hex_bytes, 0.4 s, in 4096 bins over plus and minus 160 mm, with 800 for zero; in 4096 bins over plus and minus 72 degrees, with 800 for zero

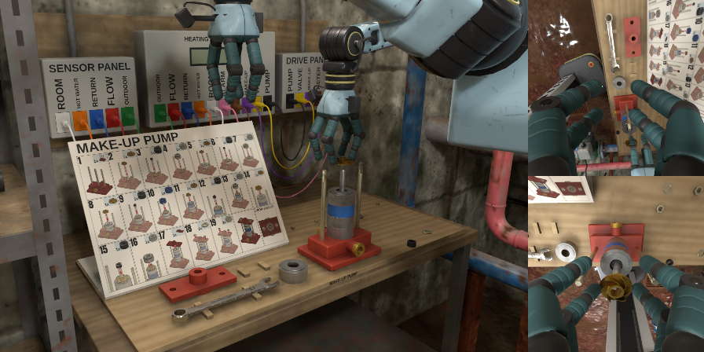R 151 229 949, 0 100 0, 82 0 57, 49, tips 18 -33 131, 19 32 131, -19 26 134, -19 -26 134. L -48 82 761, 0 100 0, -46 0 89, 29, tips 19 23 131, 19 -23 131, -19 -23 131, -19 23 131. Base. Camera 464, 0 28 96, 100 0 0

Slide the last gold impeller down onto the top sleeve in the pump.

8088108DE8008008008F1800800800800800800800800800800800800800800800800800800BCA800800800800800800800800800800800800800800800
